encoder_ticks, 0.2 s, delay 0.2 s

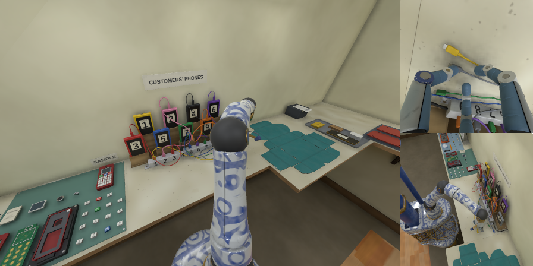R joints 17 28 -36 81 20 80 -142, 430 -305 24, 0 9 -100, 4 100 9, 34, tips 0 -25 147, 22 13 146, -22 12 146. Torso joints 294. Base. Head -26 35. Camera 19 112 516, 74 -36 -57, -44 -90 0
2238,2365,1638,2974,2270,2958,437,34,0,-25,147,22,13,146,-22,12,146,294,0,0,2048,1751,2444

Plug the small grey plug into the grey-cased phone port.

2245,2372,1637,2971,2266,2942,430,34,0,-24,147,22,13,146,-22,13,147,294,0,0,2048,1751,2444
